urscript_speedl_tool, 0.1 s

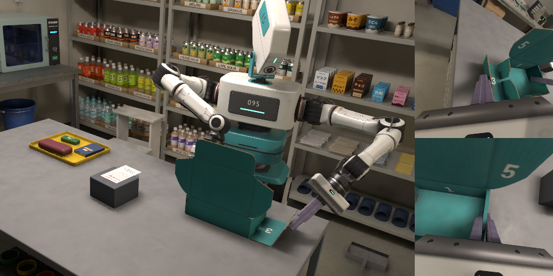R 31 688 1171, -21 90 -38, -88 0 48, 9. L 323 669 1023, -68 69 -27, -73 -57 39, 0. Base. Camera 718, 4 37 93, 100 -9 0

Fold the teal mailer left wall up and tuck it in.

speedl(in_tool([0.000, 0.000, 0.000, 0.00, 0.00, 0.00]), a=5) # right
rq_move(241) # right
speedl(in_tool([-0.035, -0.028, 0.067, -0.01, -0.01, 0.03]), a=5) # left
rq_move(254) # left
set_base([0.000, 0.000, 0.00])
